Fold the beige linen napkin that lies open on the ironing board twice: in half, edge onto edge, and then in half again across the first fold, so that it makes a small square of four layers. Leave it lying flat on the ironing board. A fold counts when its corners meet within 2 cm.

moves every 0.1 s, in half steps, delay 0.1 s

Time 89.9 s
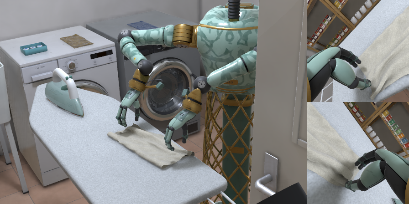C525 R469681595500600500426500433043t513511605i518568605m503567605e468624662 L509677545499600499578501563044t513490605i518433605m503432605e580615569

hold
hold
hold
L504500502
L502500501
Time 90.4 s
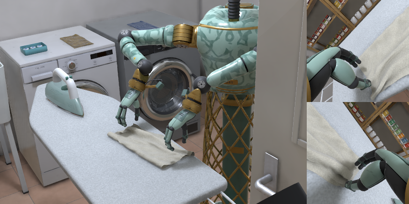C525 R469681595500600500426500433043t513511605i518568605m503567605e468624662 L509677545499600499578501563044t513490605i518433605m503432605e580615569

hold
hold
hold
R507486479500486500500t500506500i500495500m500495500 L505502503500496500500t500501500i500501500
R511474458500472500500 L506504506500490500500t500493499i500506499m500503499
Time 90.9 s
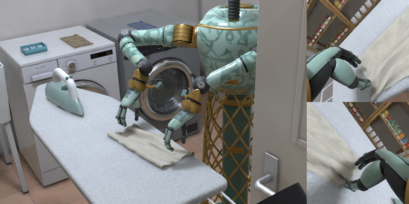C525 R469681595500600500426500433043t513511605i518568605m503567605e468624662 L509678545499600499578501563044t513490605i518433605m503432605e580616570

R513470450500466500500i500495500m500495500 L508504507500490500500t500498500i500502500m500503500
R513472450500466500500t500504500m500499500 L506504506499490502500t500493499i500505500m500503500
R516476450500466500500t500510498i500494499m500497499 L505504507499490502500t501483497i499511498m500507499
R517480452498466499500t499500500i500499500m500499500 L506504510500490500500t499500500i500499500m500500501
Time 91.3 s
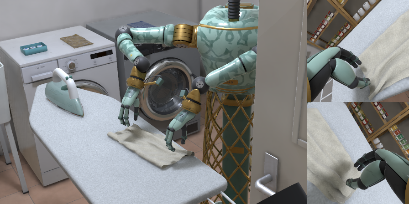C525 R471675584500600501443500418033t513517605i518562605m503562605e466618655 L509679545499600499573501568038t513486605i518436605m503435605e579615570

R519482453498468499500 L507504508500488500500m500498500
R520486456500468500500 L508504507500488500500t499509501
R520492456500466500500t500498500 L508504507500490500500
R521496457498466499500 L506504506500490500500
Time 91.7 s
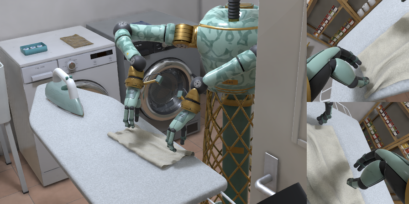C525 R474671573500600501466501406030t512518605i518561605m503561605e466611646 L509679547499600499567501574036t512484604i518436605m503435605e578615571

R524498456498466499500 L505504507500490500500
R524500456500468500500 L507504508500490500500
R524504456499468502500 L507504508500490500500
R526506457497466501500 L508504507500490500500
